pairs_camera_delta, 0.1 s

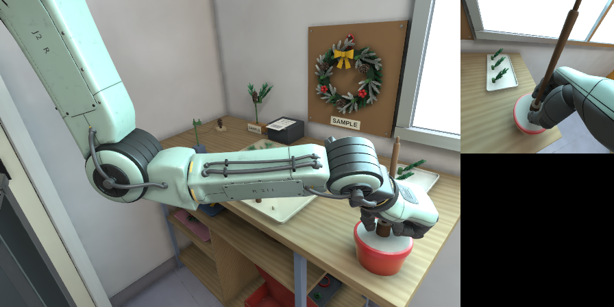R 315 143 566, 11 66 75, 99 -11 -5, 33, tips 20 30 148, 31 82 150, 8 83 150, -13 48 80. Camera 521, -12 -89 -44

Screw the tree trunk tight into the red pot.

position x=+1 y=+0 z=-1 rotation rx=-1.8 ry=-12.9 rz=-6.4 grip=-1 thumb thumb_x=-1 thumb_y=-1 thumb_z=+0 index index_x=+0 index_y=+0 index_z=+0 ring ring_x=+0 ring_y=+0 ring_z=-1
